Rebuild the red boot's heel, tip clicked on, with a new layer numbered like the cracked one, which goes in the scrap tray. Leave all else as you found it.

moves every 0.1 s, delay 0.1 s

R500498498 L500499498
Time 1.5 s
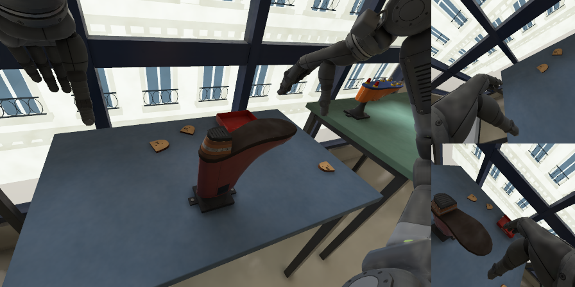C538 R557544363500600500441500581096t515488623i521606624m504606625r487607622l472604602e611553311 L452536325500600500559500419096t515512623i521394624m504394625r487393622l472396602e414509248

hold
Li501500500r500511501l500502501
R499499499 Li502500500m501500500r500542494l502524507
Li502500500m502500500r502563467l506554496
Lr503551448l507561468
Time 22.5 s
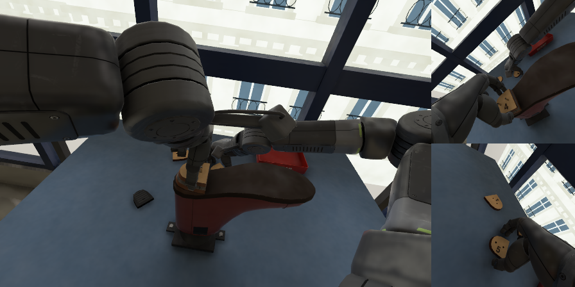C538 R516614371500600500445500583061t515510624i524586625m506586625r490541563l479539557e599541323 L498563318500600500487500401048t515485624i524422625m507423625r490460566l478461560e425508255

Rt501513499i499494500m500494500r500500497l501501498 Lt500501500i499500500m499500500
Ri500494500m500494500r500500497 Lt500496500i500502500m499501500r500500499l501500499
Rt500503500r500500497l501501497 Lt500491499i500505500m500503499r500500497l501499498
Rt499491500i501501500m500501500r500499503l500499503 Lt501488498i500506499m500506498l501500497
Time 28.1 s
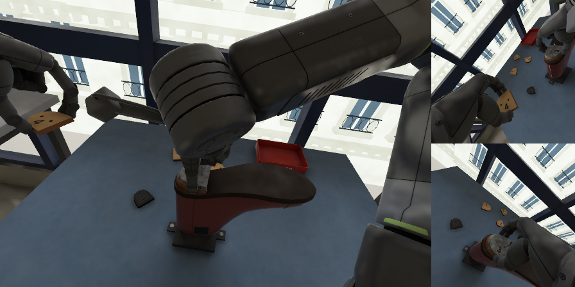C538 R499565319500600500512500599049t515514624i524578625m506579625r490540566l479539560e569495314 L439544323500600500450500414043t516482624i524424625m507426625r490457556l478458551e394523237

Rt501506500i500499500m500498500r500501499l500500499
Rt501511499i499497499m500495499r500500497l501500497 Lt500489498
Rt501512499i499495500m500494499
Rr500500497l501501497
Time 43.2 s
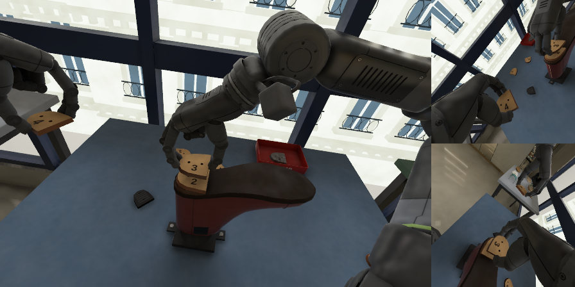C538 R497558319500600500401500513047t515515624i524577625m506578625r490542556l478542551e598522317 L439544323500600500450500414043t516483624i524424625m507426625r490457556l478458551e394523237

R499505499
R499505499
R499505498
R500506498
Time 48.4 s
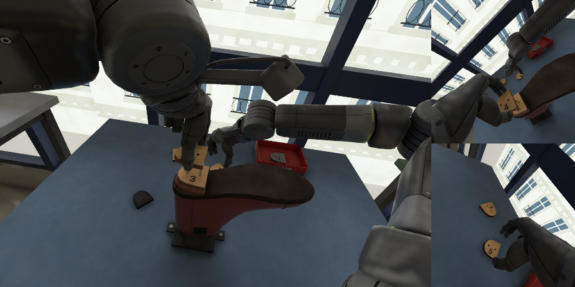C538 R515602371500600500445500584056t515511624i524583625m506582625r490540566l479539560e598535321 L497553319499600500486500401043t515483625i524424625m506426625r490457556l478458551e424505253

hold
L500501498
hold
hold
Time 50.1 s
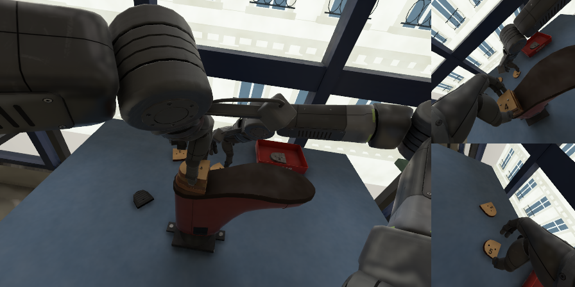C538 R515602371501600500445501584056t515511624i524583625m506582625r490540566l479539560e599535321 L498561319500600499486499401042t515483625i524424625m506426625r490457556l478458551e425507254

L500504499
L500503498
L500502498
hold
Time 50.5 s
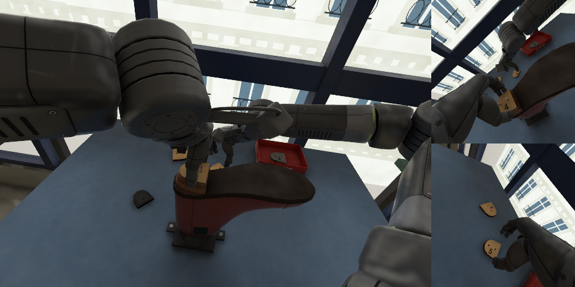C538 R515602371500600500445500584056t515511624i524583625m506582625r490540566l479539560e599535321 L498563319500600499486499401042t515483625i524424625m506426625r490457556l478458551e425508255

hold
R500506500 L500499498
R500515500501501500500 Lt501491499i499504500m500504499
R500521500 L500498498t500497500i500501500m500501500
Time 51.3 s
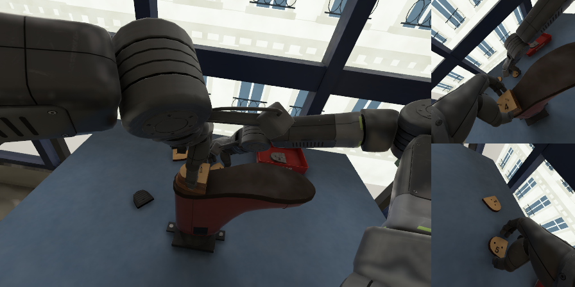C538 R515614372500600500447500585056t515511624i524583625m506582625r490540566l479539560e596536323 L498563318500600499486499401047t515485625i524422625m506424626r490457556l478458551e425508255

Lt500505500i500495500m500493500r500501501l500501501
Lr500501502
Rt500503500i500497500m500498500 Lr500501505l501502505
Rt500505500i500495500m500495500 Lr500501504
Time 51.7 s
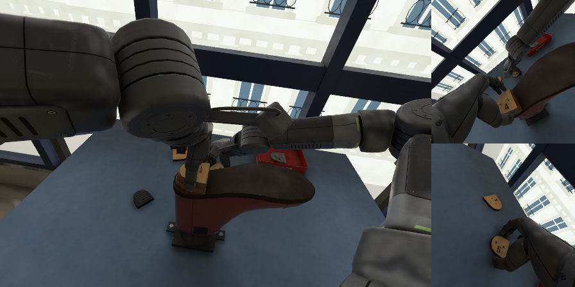C538 R515614372500600500447500585056t515511624i524582625m506582625r490540566l479539560e596536324 L498563319500600499486499401056t515489625i524418625m506418626r490458557l478459552e425508255

Lr500501506l501502504
Rt500505500i500495500m500495500 Lr500501505l500501504
Rt500504500i500495500m500496500 Lr500501505l500500504
Rt500504500i500495500m500496500 Lr500500502
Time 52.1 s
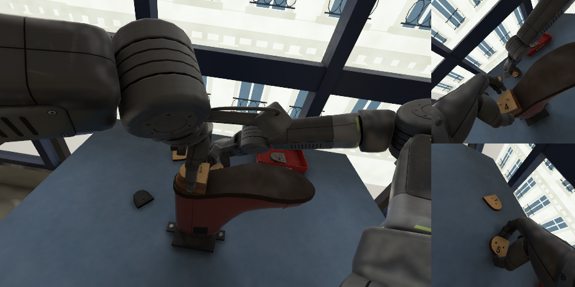C538 R515614372500600500447500585047t515515624i524578625m506576625r490540566l479539560e596536324 L498563319500600499486499401058t515490625i524417625m506417626r490459564l479461558e425508255

Rt500504500i500495500m500496500 Lr500500501
Rt500499500i500495500m500501500
Ri500495500
Ri500495500
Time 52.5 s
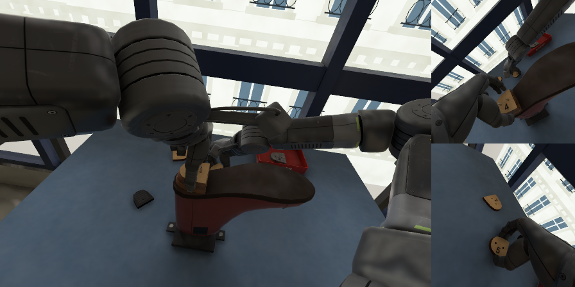C538 R515614372500600500447500585043t515516624i524573625m506575625r490540566l479539560e596536324 L498563319500600499486499401058t515490625i524417625m506417626r490460566l479461559e425508255

Ri500494500
Rt500502500i500499500
Rt501508499i499498499m500497499r500500499l500500499
Rt501512499i499496499m500495499r500500497l500500497
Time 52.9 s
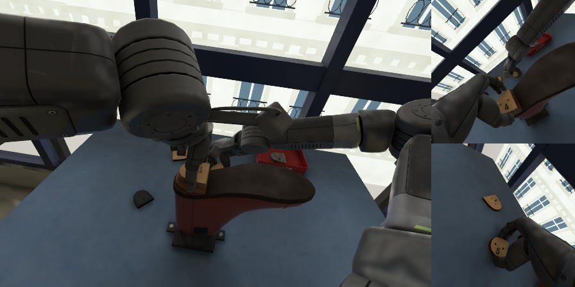C538 R515614372500600500447500585044t515514624i524571626m506576625r490540566l479539560e596536324 L498563319500600499486499401058t515490625i524417625m506417626r490460566l479461559e425508255

Rt501513498i499494498m500495499
Ri499493499r500500497l501500497
Ri499492498m500495499r500500497l501501497
Ri499492499
Rr500500497l500500498
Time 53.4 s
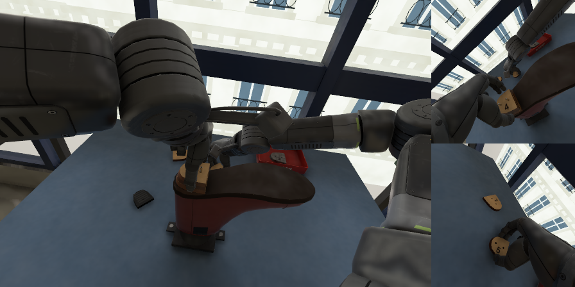C538 R515614372500600500447500585039t515518624i524571625m506574625r491540562l479539556e596536324 L498563319500600499486499401058t515490625i524417625m506417626r490460566l479461559e425508255

Rr500500497l500500498 L500497498t500499500i500502500m500502500
L500490498t500498500
L499481498t500493499i500504500m500504499r500500498l500500498
Rr499501498l500501498 L491475498501502500500t500501500i500501500m500501500r500500501l501500500
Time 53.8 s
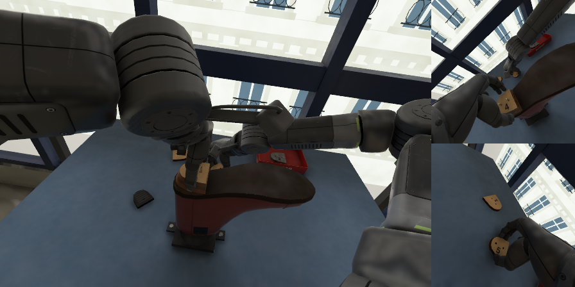C538 R515614372500600500447500585039t515518624i524570625m506573625r491540559l479540553e596536324 L498561319500600499486499401056t515489625i524419625m506419626r490460566l479461559e425508255

R500499498 L481474496501504500500t500496500i500502500m500502500r499500500
R500491498 L465477493500508500500t500501500i500499500m500499500r500500501l500500501
R499480497r500502499l500501499 L452484492500511500500e461511480
R497465493501504500500t500508499i499495499m500498500 L446497496500514500500e457521481
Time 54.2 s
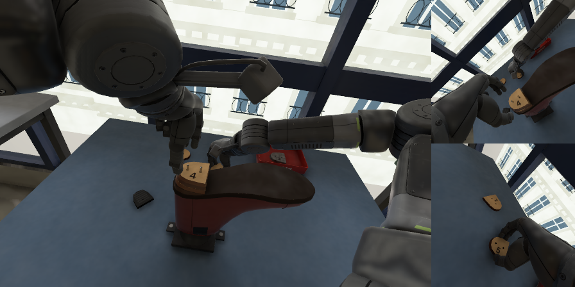C538 R515613372500600500447500585039t515518624i524570626m506573625r490541557l479541551e596536323 L491552317500600500480500402050t515486625i524421625m506421625r490460566l479461559e418507250

R495456486500507500500l500501500 L449511502500516500500t500501500e462529487
R494450481500509500500e504490494 L463529511500516500500
R494449478500510500500t501509499i500494499m500496499 L476543519500515500500
R494449477500511500500t501511499i500493499 L486550523500514500500
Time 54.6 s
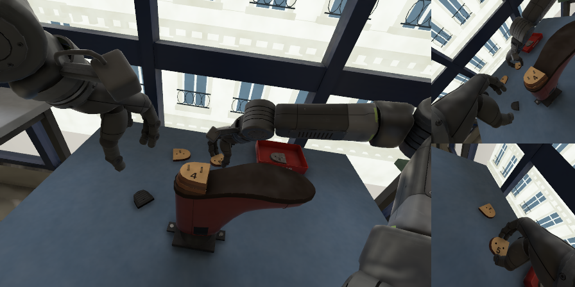C538 R514597368500600500454499589039t514518624i524571626m506573625r490542556l478542551e599533321 L471556319500600500460500408052t515487624i524420625m506419625r490460566l479461559e403518245

R493448477500512499500m500495499r500501500 L490551523500513500500
R492448476499511499500 L491550522500512501500e501537515
R492447476500511500500i499493498 L491550522501512501500e504536515
R493448476500511500500 L491550523501513500500e507537515
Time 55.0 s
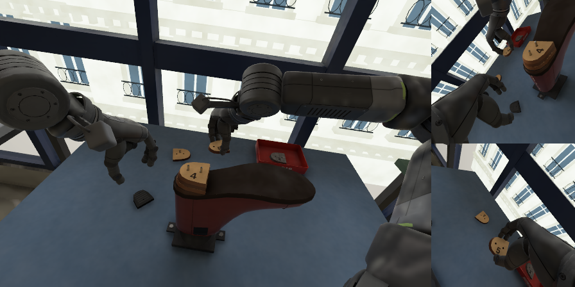C538 R511576358500600501469500595039t514518624i524570626m507573625r490543556l478542551e597523318 L466577329500600499443499418053t515487624i524420625m506419625r490460566l479461559e401535251

R492448475500512500500 L491550522500512500500
R490454470499512499500 L493540518501510500500
R488460463499513499500 L495530513501508500500
R486472455500513500500 L497516507
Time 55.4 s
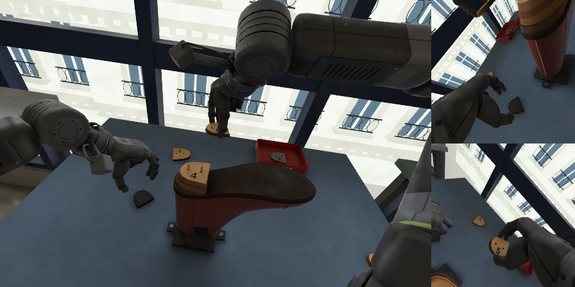C538 R508556348500600500485500599039t514517624i524570625m507573625r490543556l478542551e591508313 L463597338500600499430499429053t515487624i524420625m506419625r490460566l479461559e404550256

R485486450500513500500
R484498448500512500500t502512498i499494499e470471487
R484505450499511500500e467480496
R488515464499507500500e473490504
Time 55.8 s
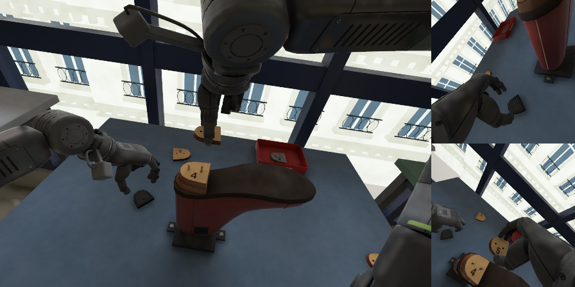C538 R502549329500600501504499600039t514517624i524570625m507573625r490543556l478542551e580493306 L462602340500600499427499431053t515487624i524420625m506419625r490460566l479461559e406554258

R494520481499503500500e483500510
R499515493499501500500e492504509
R500505497t501508499i499495499m499498499e497503505
Re499501502
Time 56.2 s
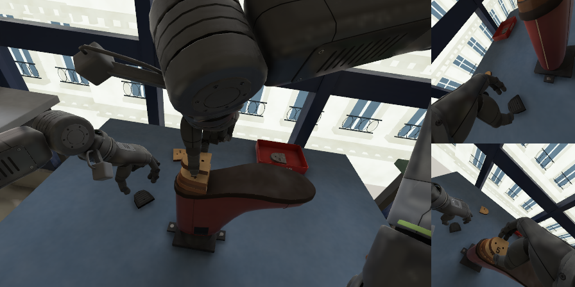C538 R499556319500600500511500599039t515518624i524570626m507573625r490543556l478542551e572491309 L462602340500600499427499431053t515487624i524420625m506419625r490460566l479461559e406554258

hold
Rm500497499
R499500499
R499501499
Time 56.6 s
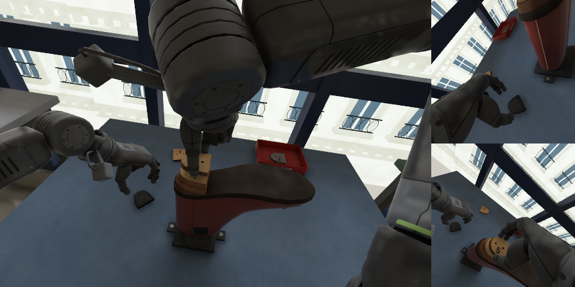C538 R499556319500600500511500599039t515518624i524571626m506573625r490543556l478542551e572492309 L462602341500600500427500431053t515487624i524420625m506419625r490460566l479461559e406554258

R500503499
R500504499
R500504498
R499504498
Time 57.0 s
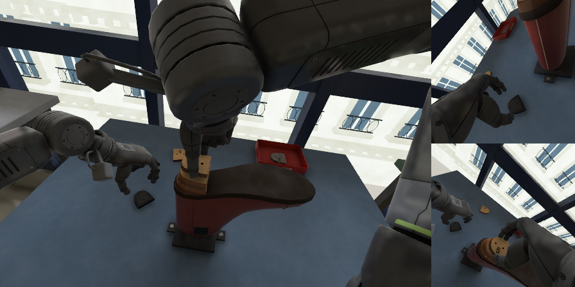C538 R498557319500600500511500599039t515517624i524571626m506573625r490543556l478542551e571492310 L462602340500600499428499431053t515487624i524420625m506419625r490460566l479461559e406554258

R499504498
R500505499e499505505
R500505499t500508499e499508508
R500504499e499508510
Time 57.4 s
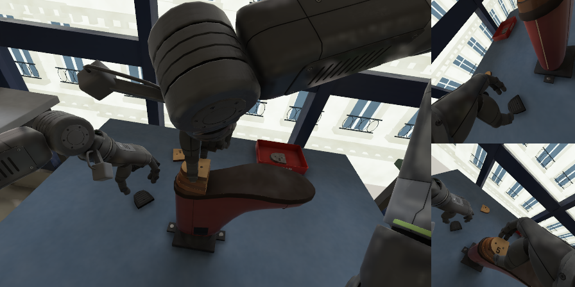C538 R498559319500600500511500599039t515517624i524571626m506573625r490543556l478542551e571492310 L462602340500600500427500431053t515487624i524420625m506419625r490460566l479461559e406554258

R500503498e499506508
Re499504506
Rt500510499i499494499
R499498499t500511498m500496499 L500498499
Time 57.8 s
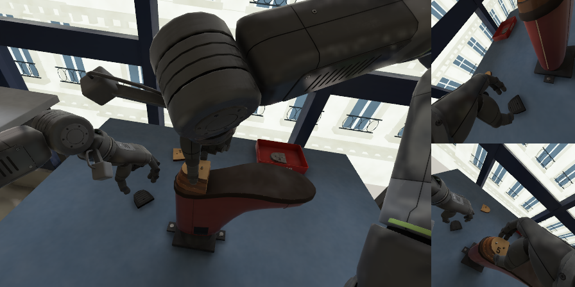C538 R499560319500600500511500599039t515517624i524571626m506573625r490543556l478542551e570495313 L462602340500600500428499431053t515487624i524420625m506419625r490460566l479461559e406554258

hold
R500499499
Ri499493499
hold
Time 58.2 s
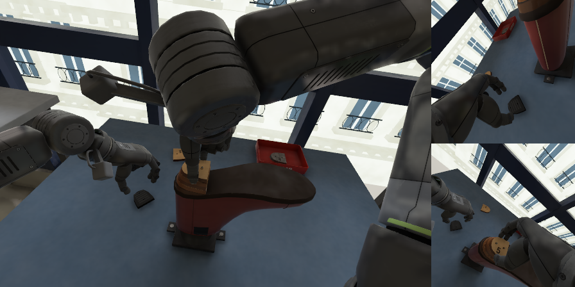C538 R499560319500600500511500599039t514518624i524570626m506573625r490543556l478542551e570495313 L462602340500600499428499431053t515487624i524420625m506419625r490460566l479461559e406554258

hold
Rt501505499i500497499m500498499 L500507498
Rt500501500i500500499m500500501 L500515498500501500500
Rt500499500i500501500m500501500 L500522497
Rt500499500i500502500m500502500 L500523498501501500500
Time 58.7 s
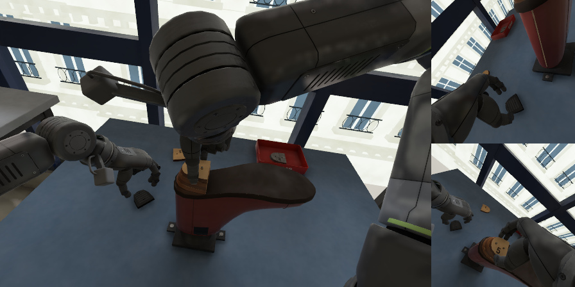C538 R499560319500600500511500599041t514516624i524571625m506574625r490543556l478542551e570495313 L462606340500600499427499432053t515487624i524420625m506419625r490460566l479461559e406556258

Rt500498500i500502501m500502500 L500521498
Rt500498500i500503500m500503500 L499516498
Rt500494500i500509500m500506500r500498503l501498502 L499508498
Rt501497500r500497504l501498503 L500502499
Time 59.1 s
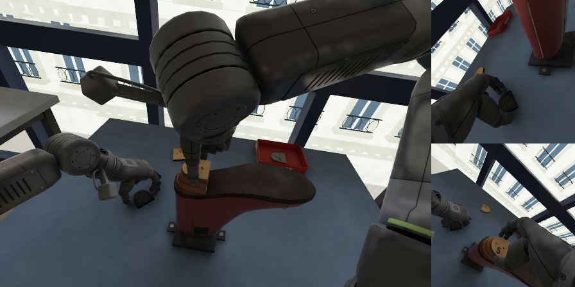C538 R499560319500600500511500599046t514514624i524574626m506577625r490543556l478542551e570495313 L462614340500600500427500432053t515487624i524420625m506419625r490460566l479461559e406561257

Rt501499500r500498507l501498506 L500500499
Lt500495500i500505500m500505500
Rr500500504l500499503
Rl500500502 Li500505500
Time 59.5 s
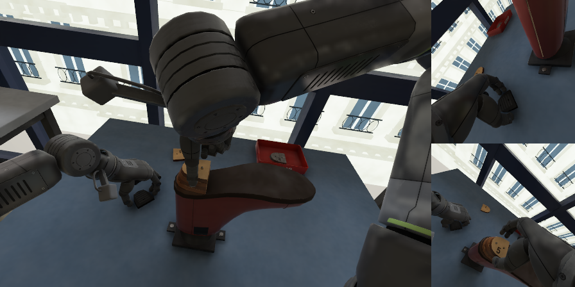C538 R499560319500600500511500599054t515512624i524582626m506581625r490540563l479539557e570495313 L462614340500600500427500432049t515486625i524421625m506422625r490460566l479461559e406561257

Rr500500502l500500502 Lt500495500i500505500m500505500
Li500505500
Lt500495500i500505500m500504500
Lt500500499i500501500m500505500
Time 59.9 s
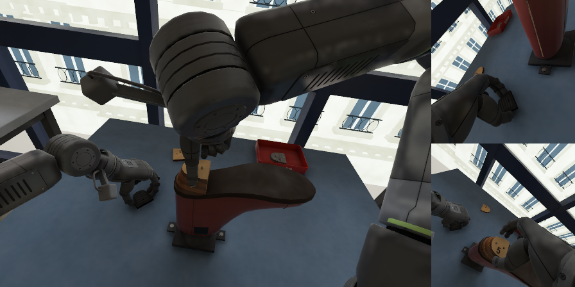C538 R499560319500600500511500599054t515512624i524582626m506581625r490540566l479539559e570495314 L462614340500600500427500432041t515483625i524426626m506428625r490460566l479461559e406561257

hold
Lt500496500i500502500m500501500
Lt501489499i499504499m500501499r500500498l500500499
Lt501485498i499506499m500502499r500500497l501500497
Lm500504498
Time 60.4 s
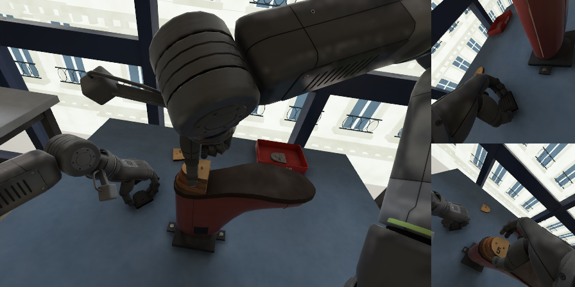C538 R499560319500600500511500599054t515512624i524582626m506581625r490540566l479539559e570495313 L462614340500600500427500432040t515483624i524427626m506429625r490460565l479461559e406561257

Li500507499m500505498r500500497l501499497
Lm500506498r500500497
Ll500500498
Li499507499m500505499r499500497l500500498
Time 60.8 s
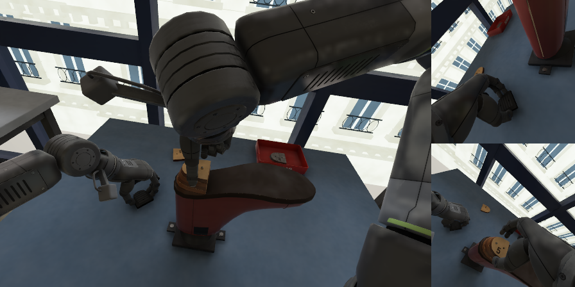C538 R499560319500600500511500599054t515512624i524582626m506581625r490540566l479539559e570495313 L462614340500600500427500432038t515481624i524427625m506429625r491460561l479460555e406561257

hold
R500494498 L500495498r500499497l500499498
R500484499 L500487498
R504477508 L501473498500498500500e498483500
R511475524 L504461497500495500500r499499499l500499498e498474500
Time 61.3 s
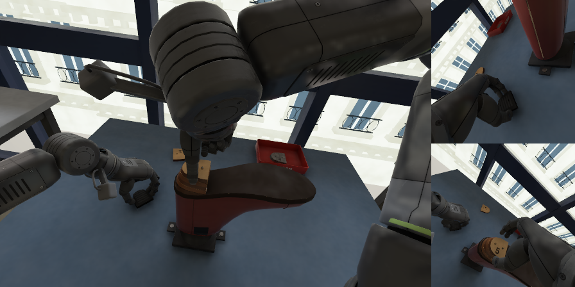C538 R499557319500600500511500599054t515512624i524582626m506581625r490540566l479539559e573494312 L463611340500600500427500432038t515481624i524427625m506429625r490459558l479459553e405558257

R518477538 L507453496500492500500e498468499
R521482545 L509450495500490500500e499466498
R522487548 L509448494500489500500r500499499e501466498
R522491550501500500500 L509447493500488500500e503464497
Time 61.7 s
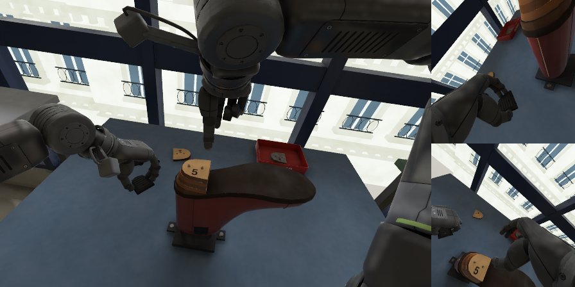C538 R505549333500600499511501599054t515512624i524582626m506581625r490540566l479539559e581501314 L465595339500600500434500425038t515481624i524427625m506429625r490458557l478458551e405548257

R522493550 L508446493500488500500e505463496
R522495550 L509447493500488500500e508464497
R520495545 L510446493500488500500e511464497
R516493536 L511447492500488500500e513465497
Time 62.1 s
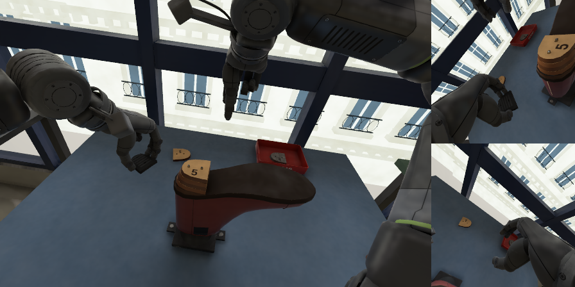C538 R514546354500600499511501599054t515512624i524582626m506581625r490540566l479539559e589510316 L468573336500600500448500415038t515481624i524427625m506429625r490458556l478458551e406533255

R510492523 L515449489500487500500e517464497
R504495509 L523456484500485500500e519465496
L532469480500485500500e523466497
R500498498 L540483476500486500500
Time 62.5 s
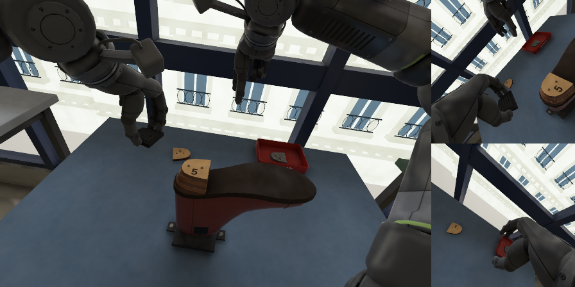C538 R519544365500600499511500599054t515512624i524582626m506581625r490540566l479539559e591512317 L475553332500600500465500406038t515481624i524427625m506429625r490458556l478458551e412518253

L544496474500487500500
L545503473500487500500
L537510477500490500500
L522517485500494499500e515493503
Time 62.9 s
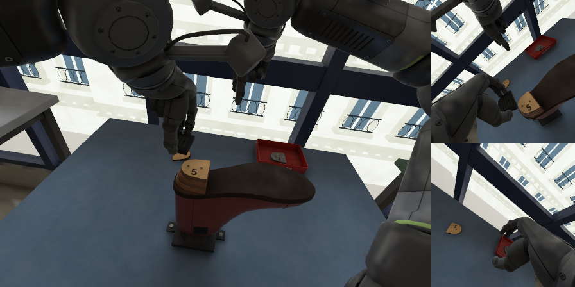C538 R519544365500600500511500599054t515512624i524582626m506581625r490540566l479539559e590513317 L492550322499600500484500401038t515481624i524427625m506429625r490458556l478458551e423507253

L508517493
L501509498
L500502499500500500500
hold
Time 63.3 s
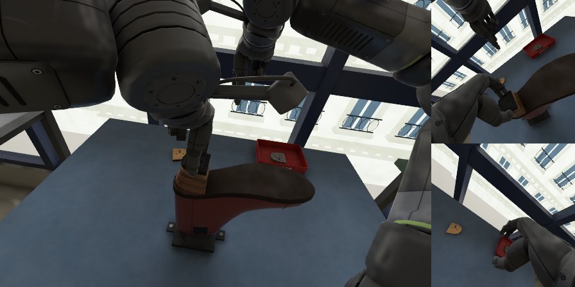C538 R519544365500600500511500599054t515512624i524582626m506581625r490540566l479539559e590512317 L498556319500600500489500401038t515481624i524427625m506429625r490458556l478458551e426506254

hold
hold
hold
L499499498500499500500
L499500498
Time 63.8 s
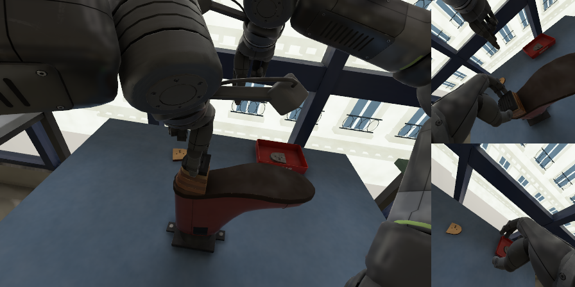C538 R519544365500600500511500599054t515512624i524582626m506581625r490540566l479539559e590513317 L498556319500600500489500401038t515481624i524427626m506429625r490458556l478458551e427505254

L500502498
L500504498
L500505499
L500504499
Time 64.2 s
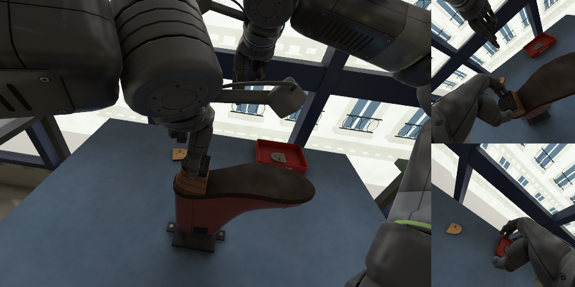C538 R519544365500600500511500599054t515512624i524582626m506581625r490540566l479539559e590513317 L498557319500600500490500400038t515481624i524427626m506429625r490458556l478458551e427506254

L500503498
hold
hold
L500499498t501487498i499508498m500507498r500499500
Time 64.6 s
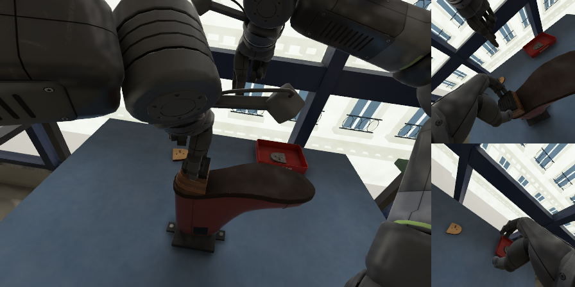C538 R519544365500600500511500599054t515512624i524582626m506581625r490540566l479539559e590513317 L498558319500600500490500400039t515481624i524427626m506429625r490458556l478458551e426506254

L500498498t501489499i500506499m500505499
Lt500496500i500502500m500502500r500500499
Lt500501500i500499500m500499500r500501500
Lt500501500i500499500m500499500
Lt500502500i500498500m500498500
Lt500502500i500498500m500498500
L499499499t500505500i500494500m500493500r500500501l500501501
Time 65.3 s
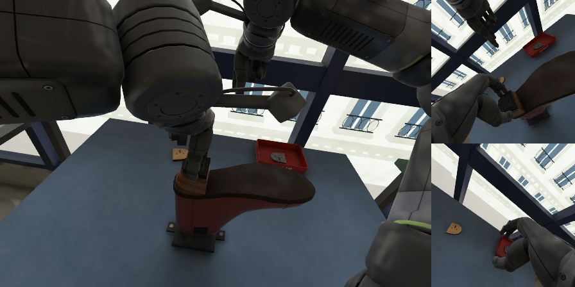C538 R519544365500600500511500599054t515512624i524582626m506581625r490540566l479539559e590513317 L498558319500600500490500400043t515483625i524425626m506426625r490458556l478458551e427506254

Lt500503500i500496500r500501502
Lr500501506l500501504
Lr500501505
L500498498l501501506
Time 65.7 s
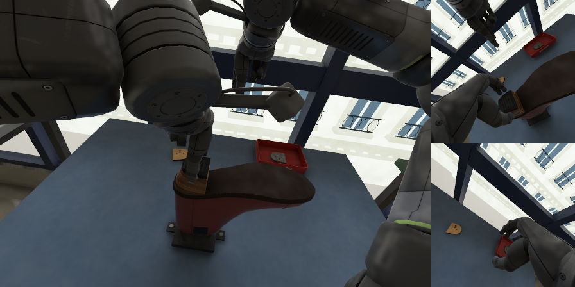C538 R519544365500600500511500599054t515512624i524582626m506581625r490540566l479539559e590513317 L498558319500600500490500400052t515487624i524420626m506420626r490459560l478460553e426506254

L500492498r500500502
L500488498t500496500i500503500m500503500r500501504l501501504
L500490499t500491500i500509500m500509500
L500495499t500488500i500512500m500512500
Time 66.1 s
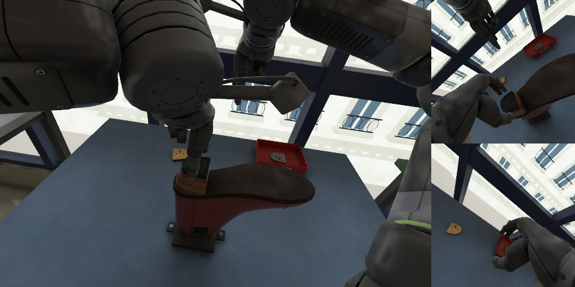C538 R519544365500600500511500599054t515512624i524582626m506581625r490540566l479539559e590513317 L498555319500600500490500400048t515485625i524422626m506421626r490460564l479461559e427505254

Lt500489500i500512500m500512500
Lt500494500i500506500m500506500
Lt500496500i500504500m500504500
Lt500499499i499503499m500502499
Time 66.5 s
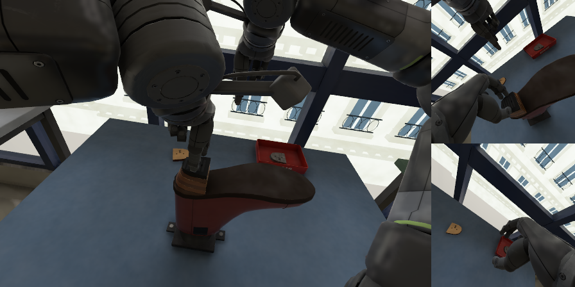C538 R519544365500600500511500599054t515512624i524582626m506581625r490540566l479539559e590513317 L498555319500600500490500400024t515474625i524434626m506434626r490460566l479461559e427505254

Lt501494499i499504499m500504499r500499499l500500499
Lt500499500i500501500m500501500r500499500l500500501
L500503498t501494499i500502499m500503499r500500499l500500499
L500506498t500501500i500498500m500499500r500500501l500500501
